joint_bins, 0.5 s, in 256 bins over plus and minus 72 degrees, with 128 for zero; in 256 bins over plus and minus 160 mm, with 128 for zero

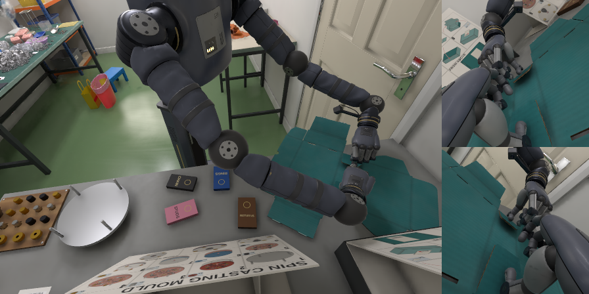R joints 52 13 -55 32 119 -64 -106, 625 -50 25, 12 43 -89, 0 90 44, 29, tips 17 16 107, 16 76 107, 6 43 74, -10 41 66, -21 39 59. L joints 45 6 -22 34 86 -72 -102, 624 44 24, 12 -44 -89, -2 90 -44, 29, tips 17 -15 107, 16 -76 108, 6 -43 74, -10 -41 66, -22 -39 60. Torso joints 761. Base. Camera 528 -569 634, -42 56 -71, 85 53 -9

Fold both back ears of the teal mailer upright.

130 145 115 163 124 146 160 72 128 129 128 128 128 128 128 128 128 128 128 128 128 128 128 120 137 124 164 118 134 163 71 128 127 127 128 128 128 128 128 128 128 128 128 128 128 128 127 128 128 128
